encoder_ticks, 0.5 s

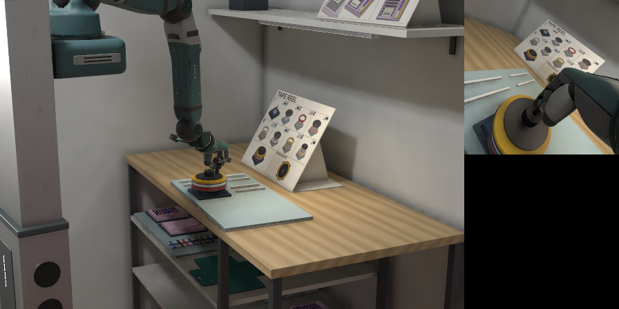R joints -21 90 87 -50 10, 577 218 82, 22 20 -95, 94 20 26, 0, tips 21 44 80, 18 42 122, 6 44 74. Torso joints 937. Camera -562 -1610 675, 53 81 -24, 84 -54 0
1814,3077,3034,1481,2166,0,21,44,80,18,42,122,6,44,74,937

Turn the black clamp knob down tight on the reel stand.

1812,3053,3059,1492,2161,0,21,45,81,17,43,122,6,44,74,936
